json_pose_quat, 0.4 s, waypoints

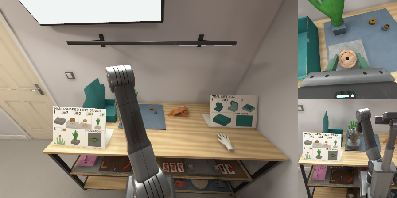R 632 198 109, 62 -11 -78, -19 -98 0, 57. Base. Camera -79 3 722, 84 2 -54, 2 -100 0
{"arm": {"position": [0.632, 0.198, 0.109], "rotation": [0.030, 0.939, -0.089, 0.332], "gripper": 0.057}, "base": [0.000, 0.000, 0.000]}

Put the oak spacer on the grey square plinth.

{"arm": {"position": [0.632, 0.197, 0.109], "rotation": [0.030, 0.938, -0.090, 0.332], "gripper": 0.047}}
